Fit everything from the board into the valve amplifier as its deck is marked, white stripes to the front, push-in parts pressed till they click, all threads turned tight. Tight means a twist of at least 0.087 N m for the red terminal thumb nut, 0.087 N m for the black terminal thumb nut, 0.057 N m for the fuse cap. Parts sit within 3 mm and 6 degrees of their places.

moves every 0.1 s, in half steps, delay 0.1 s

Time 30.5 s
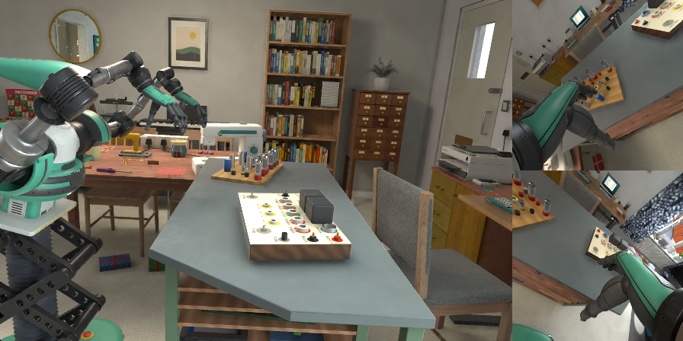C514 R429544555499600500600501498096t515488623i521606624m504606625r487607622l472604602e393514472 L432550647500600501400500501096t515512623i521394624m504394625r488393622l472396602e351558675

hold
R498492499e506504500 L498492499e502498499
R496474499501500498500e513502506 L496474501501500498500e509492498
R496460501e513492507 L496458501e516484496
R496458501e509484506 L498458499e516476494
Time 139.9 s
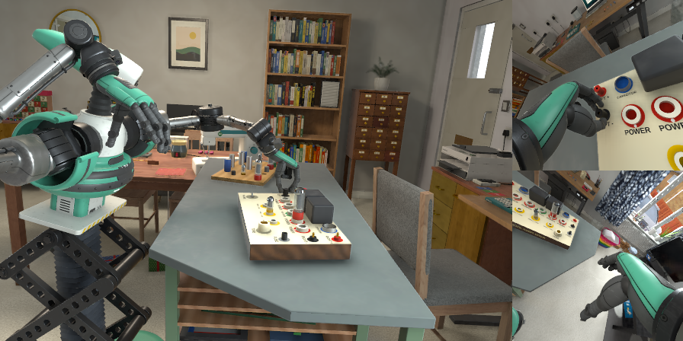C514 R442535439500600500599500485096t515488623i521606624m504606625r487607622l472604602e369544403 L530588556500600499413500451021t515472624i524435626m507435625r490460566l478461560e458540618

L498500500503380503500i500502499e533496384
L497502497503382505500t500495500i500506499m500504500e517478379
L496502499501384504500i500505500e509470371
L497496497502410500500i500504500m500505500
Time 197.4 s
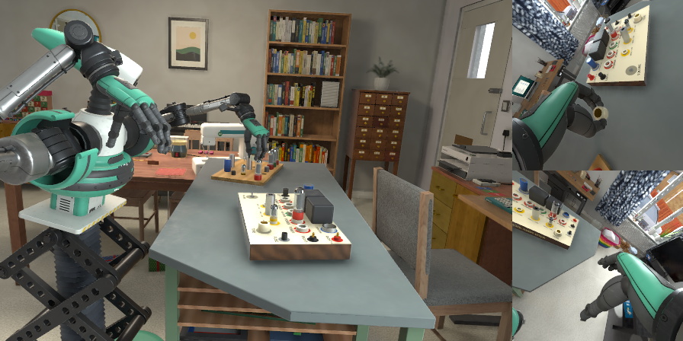C514 R442536439500600500599500485096t515488623i521606624m504606625r487607622l472604602e368544403 L501569589500600501430500571022t515472624i523435625m506435625r490457556l478459551e418542654

L502498394498518500500
L502504394498518500500
L501512396500516500500
L501526404500516500500e553476457
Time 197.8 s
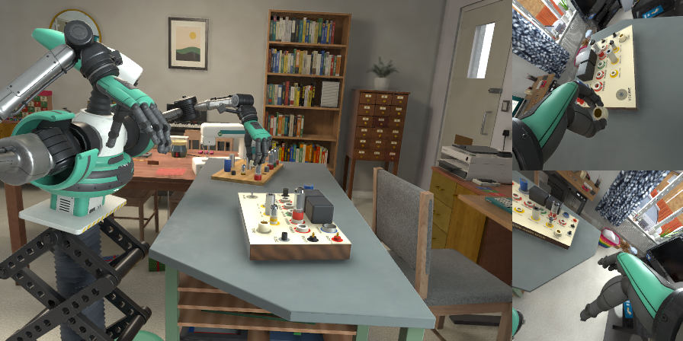C514 R442536439500600500599500485096t515488623i521606624m504606625r487607622l472604602e368544403 L502569566500600500440500580022t515472624i523435625m506435625r490457556l478459551e430535647

L501538414498514500500
L500550438498510500500
L500554463498506500500
L500548484
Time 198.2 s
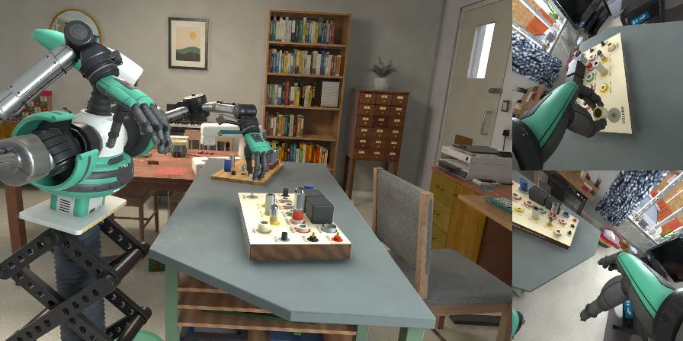C514 R442536439500600500599500485096t515488623i521606624m504606625r487607622l472604602e369544403 L502578549500600500447499585022t515472624i523435625m506435625r490457556l478459551e440532638

L499534496
L500518500
hold
hold
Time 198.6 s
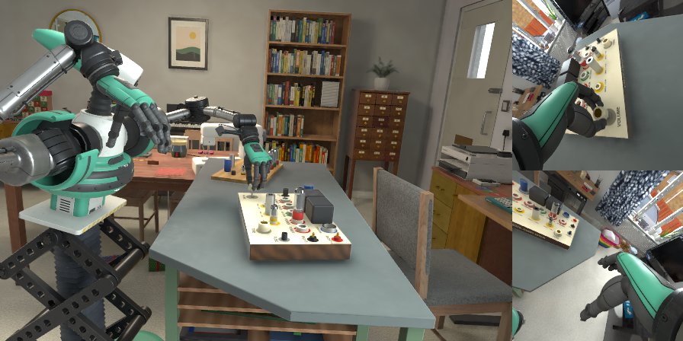C514 R442536439500600500599500485096t515488623i521606624m504606625r487607622l472604602e369544403 L502585548500600500448500585022t515472624i523435625m506435625r490457556l478459551e442534637

hold
L498500500504500501500
L494504499510500502500
L494508499512500503500
L496510499
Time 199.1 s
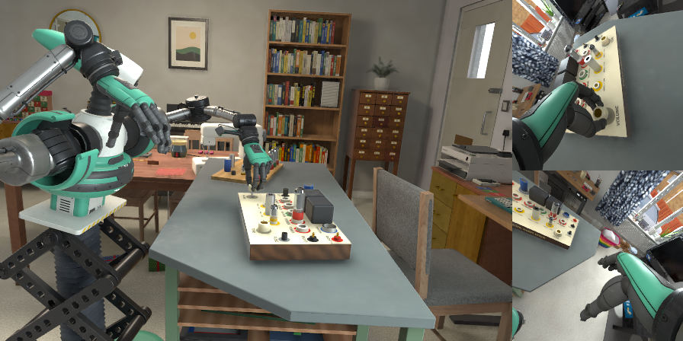C514 R442536439500600500599500485096t515488623i521606624m504606625r487607622l472604602e369544403 L501585548499600504448496585022t515472624i523435625m506435625r490457556l478459551e443533637

L500510502
L500512502
L500512500e500496498
L500510500
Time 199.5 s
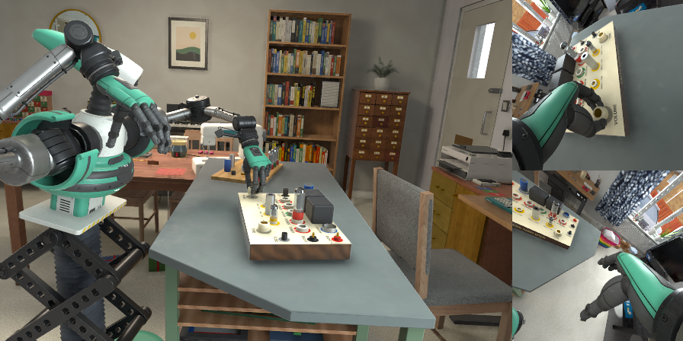C514 R442536439500600500599500485096t515488623i521606624m504606625r487607622l472604602e369544403 L501588548498600506448494585022t515472624i523435625m506435625r490457556l478459551e444534636

L500510500
L498512500
L498510500
L498512502
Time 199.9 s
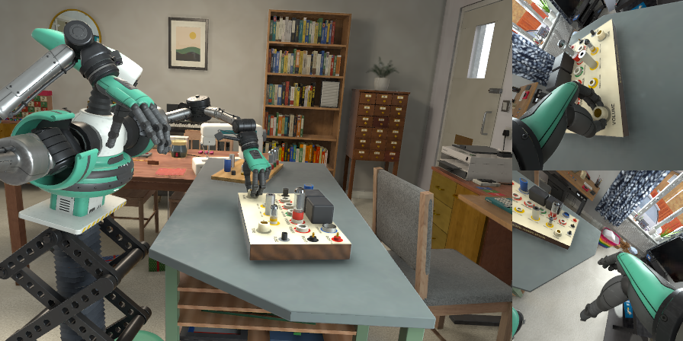C514 R442536439500600500599500485096t515488623i521606624m504606625r487607622l472604602e368544403 L501590548499600506448494585022t514472624i523436625m506435625r490457556l478459551e444533636

L498516502
L500520502t501473490
L499524504
L497528503t501471489i499510497m500515494
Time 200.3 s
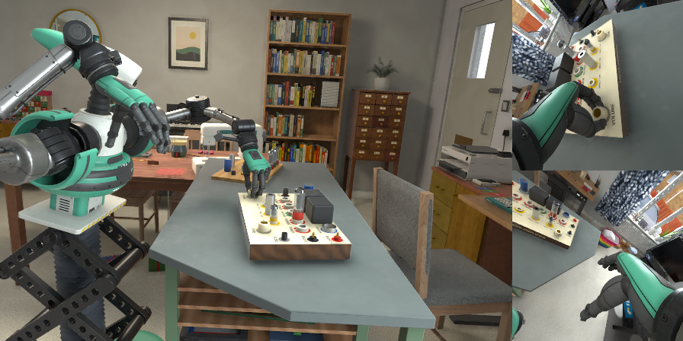C514 R441536439500600500599500485096t515488623i521606624m504606625r487607622l472604602e368544403 L501590548500600505448495585021t514472624i523436624m505436624r490457556l478459551e444534636

L497530503t504470488i498512496
L497536503t504469487i498513496
L497540503t505468487
L495542505
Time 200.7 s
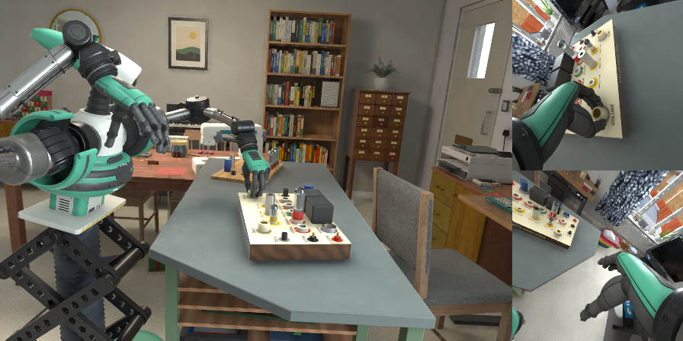C514 R441536439500600500599500485096t515488623i521606624m504606625r487607622l472604602e368544403 L501591548501600505448496585021t514473624i523438624m506436623r490457556l478459551e444534636

L504502501500500500500
hold
L504506499
hold
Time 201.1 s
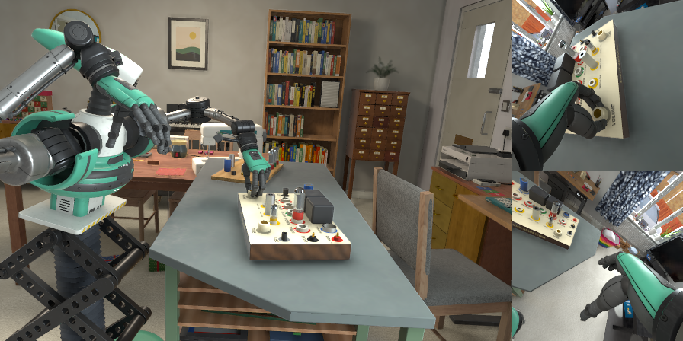C514 R442536439500600500599500485096t515488623i521606624m504606625r487607622l472604602e368544403 L501591548501600504447497585021t515473624i523438624m506437624r490457556l478459551e443535636

hold
hold
L502500500t503470489i499511496m500513495
L502496500t501486496i499505498m500506498
L502494498t500501500i499500500m500501500
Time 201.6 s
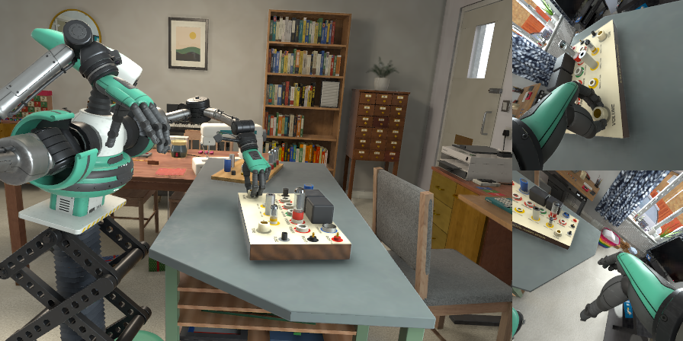C514 R442536439500600500599500485096t515488623i521606624m504606625r487607622l472604602e368544403 L501590548501600504448497585021t515473624i523437624m506436624r490457556l478459551e443535636

L502492498t500501500i499499500m499499500
R500500500 L502480500t500501500i500499500m500498500
L502466502t500501500i500498500
L499458512500498500500t500502500i500497500m500497500
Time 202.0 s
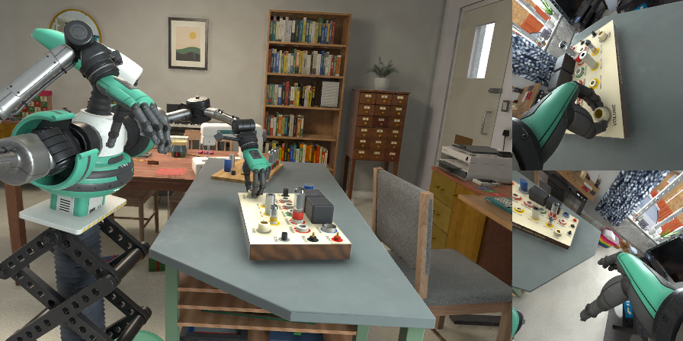C514 R442536439500600500599500485096t515488623i521606624m504606625r487607622l472604602e368544403 L502589548501600505448496585026t515476624i523435625m506435625r490457556l478459551e443534636

L497458524500496500500t500503500i500495500m500496500r500500503l500500503
L495464548500492500500t500501500m500496500r500501504l500501503e467494527
L496470571498488500500i500498500r500502507l501502506
L496476591498484500500i500499501r500501504
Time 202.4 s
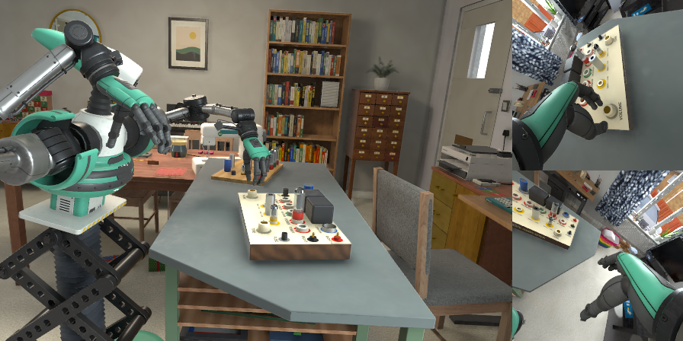C514 R442536439500600500599500485096t515488623i521606624m504606625r487607622l472604602e368544403 L501580553501600504445497583032t515478624i523431625m506431625r490458559l478459553e439533640

L495482601500482500500r500499503l500500503
L496488606500482500500r500500502l500500502
L496492606500482500500r500501503
L496494606500482500500
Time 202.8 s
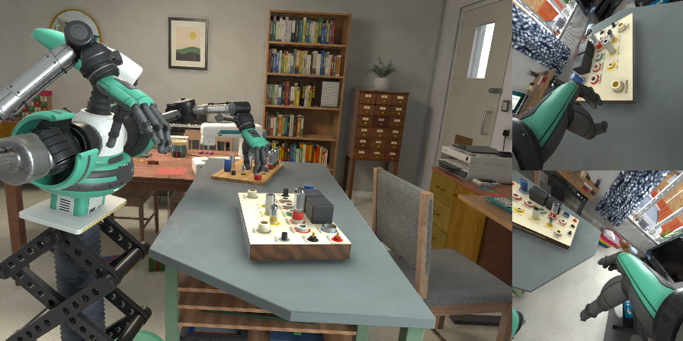C514 R442536439500600500599500485096t515488623i521606624m504606625r487607622l472604602e368544403 L500576574501600503435499576033t515478624i523430625m506430625r490458564l478460558e426538650

L496496606500482500500i500499500l501500501
L496496606498482500500
L496496606498482500500
L494496605500482500500
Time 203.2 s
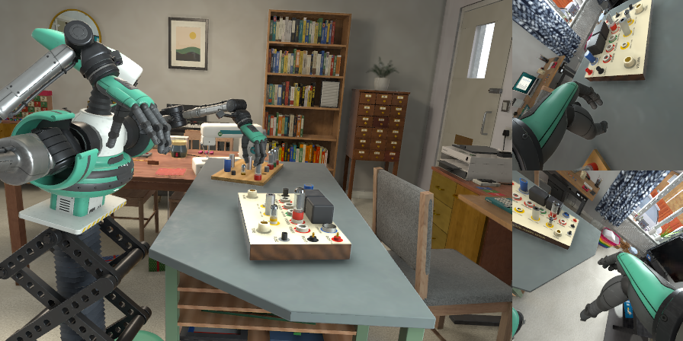C514 R442536439500600500599500485096t515488623i521606624m504606625r487607622l472604602e368544403 L499575597501600502425500566033t515478624i523429626m506430625r490460566l479461559e413546656

L494496605500482500500
L496496606500482500500e464524504
L496496606500480500500e469524501
L496496606500480500500e473522502
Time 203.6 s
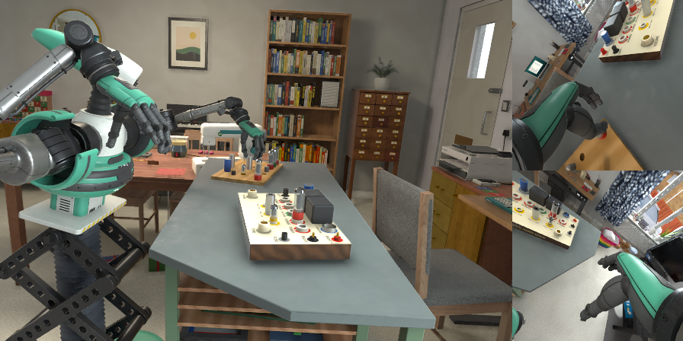C514 R442536439500600500599500485096t515488623i521606624m504606625r487607622l472604602e368544403 L498574620501600501417501555033t515478624i523429626m506430625r490460566l479461559e403551658

L496494606498482500500e479514501
L496498606498482500500e485510501
L496498606500482500500e490508500
L496500606500482500500
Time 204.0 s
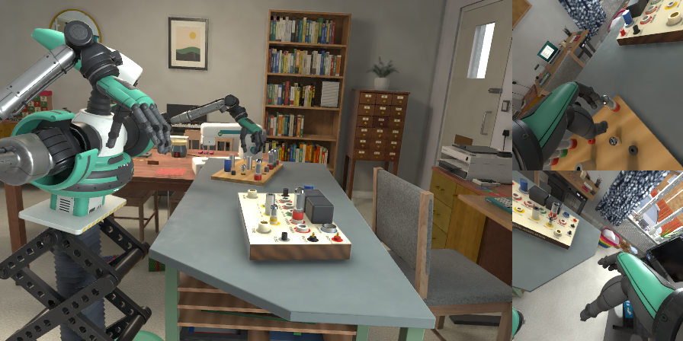C514 R442536439500600500599500485096t515488623i521606624m504606625r487607622l472604602e368544403 L497574642502600499410502543033t515478624i523429626m506430625r490460566l479461559e398555658

L497506604500482500500
L498514600500482500500
L497522594500482500500
L498532573500486500500
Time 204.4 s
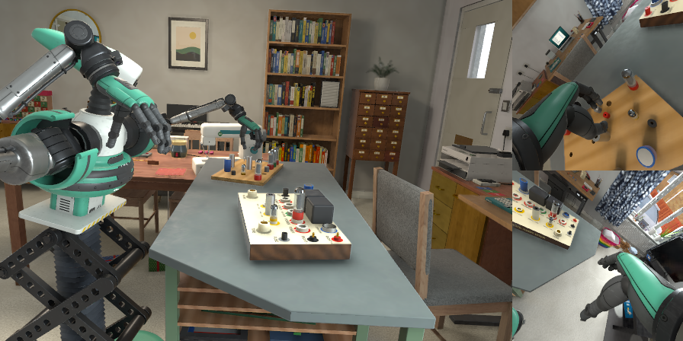C514 R442536439500600500599500485096t515488623i521606624m504606625r487607622l472604602e368544403 L496575665502600498405502530033t515478624i523429626m506430625r490460566l479461559e397555658

L499538551500490500500
L500538527
L500532510
L500516502
